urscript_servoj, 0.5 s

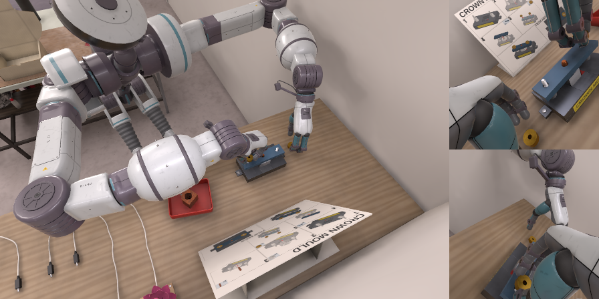R joints 133 23 -88 103 102 -57 -9, 646 174 98, 0 0 -100, 5 100 0, 19, tips 21 37 153, 33 76 154, 8 77 154. L joints -26 99 64 115 95 -53 1, 673 390 47, -1 -1 -100, -85 53 0, 53, tips 21 -21 153, 34 -94 155, 9 -94 155. Torso joints 283. Base. Camera 945 -183 854, -42 34 -84, 61 79 2
servoj([2.3232, 0.4088, -1.5292, 1.7952, 1.7883, -0.9941, -0.1487]) # right
rq_move(214) # right
set_thumb([0.021, 0.037, 0.153]) # right
set_index([0.033, 0.076, 0.154]) # right
set_middle([0.008, 0.077, 0.154]) # right
servoj([-0.4531, 1.7224, 1.1212, 2.0060, 1.6506, -0.9305, 0.0195]) # left
rq_move(142) # left
set_thumb([0.021, -0.021, 0.153]) # left
set_index([0.034, -0.094, 0.155]) # left
set_middle([0.009, -0.094, 0.155]) # left
set_torso([0.283])
set_base([0.000, 0.000, 0.0000])

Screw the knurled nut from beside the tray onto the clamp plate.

servoj([2.3361, 0.4171, -1.5601, 1.8285, 1.7081, -0.9625, 0.0022]) # right
rq_move(246) # right
set_thumb([0.024, 0.060, 0.146]) # right
set_index([0.032, 0.065, 0.151]) # right
set_middle([0.008, 0.066, 0.150]) # right
servoj([-0.4540, 1.7243, 1.1208, 2.0031, 1.6522, -0.9297, 0.0180]) # left
rq_move(141) # left
set_index([0.034, -0.095, 0.155]) # left
set_middle([0.009, -0.095, 0.155]) # left
